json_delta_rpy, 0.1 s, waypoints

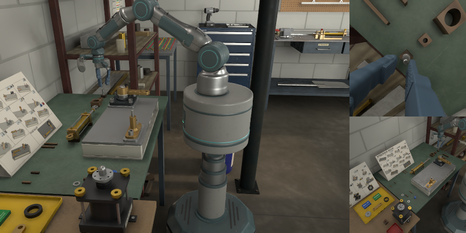R 680 -217 901, -2 0 -100, 85 53 -1, 22. Base. Camera 56 1380 1441, 11 -91 -41, -99 -12 0

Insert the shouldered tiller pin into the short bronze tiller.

{"arm": {"position": {"x": 0.0, "y": 0.0, "z": -10.0}}, "base": {"forward": 0.0, "left": -0.1, "turn_left": 0.0}}
